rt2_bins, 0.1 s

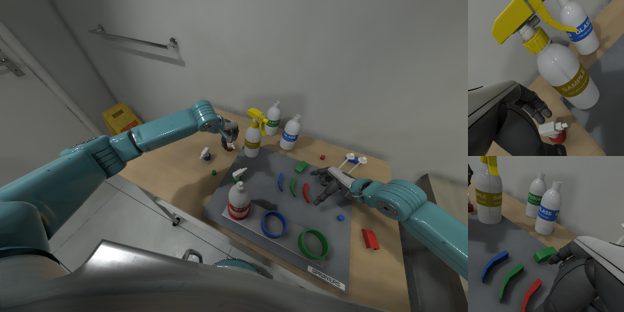R 438 -215 896, -1 41 -91, 100 0 -1, 71, tips 15 -12 123, 15 104 124, 6 43 74. L 565 121 921, 0 0 -100, -94 33 0, 44, tips 14 -17 124, 21 -76 125, 4 -77 125. Base. Camera 129 15 1396, 61 12 -78, 20 -98 0

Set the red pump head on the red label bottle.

0 128 128 128 128 128 128 67 128 128 128 128 128 128 128 128 128 133 129 128 128 128 116 137 128 128 128 128 128 128 128 128 128 128 128 128
